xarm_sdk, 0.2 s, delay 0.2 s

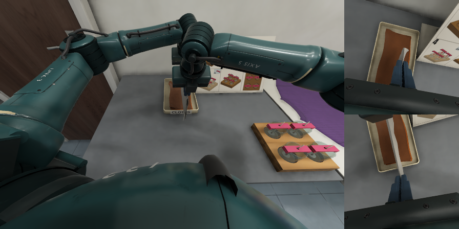R 464 72 173, 39 9 -92, 30 -95 3, 2. L 626 125 174, 46 11 -88, 29 -96 3, 2. Base. Head 17 49. Camera 104 23 450, 63 19 -75, 29 -96 0
right.set_servo_cartesian([463.5, 72.4, 173.2, 178.4, -23.3, 17.9])
right.set_gripper_position(14)
left.set_servo_cartesian([626.4, 124.6, 174.1, 178.0, -28.4, 18.1])
left.set_gripper_position(14)
base.move(0.0, 0.0, 0.0)
head.move(17.1, 48.7)

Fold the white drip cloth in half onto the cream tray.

right.set_servo_cartesian([505.5, 68.0, 172.7, 177.0, -23.4, 18.9])
right.set_gripper_position(0)
left.set_servo_cartesian([668.2, 121.0, 174.0, 177.1, -28.9, 19.1])
left.set_gripper_position(0)
base.move(-0.1, 0.1, 0.0)
head.move(16.9, 48.7)
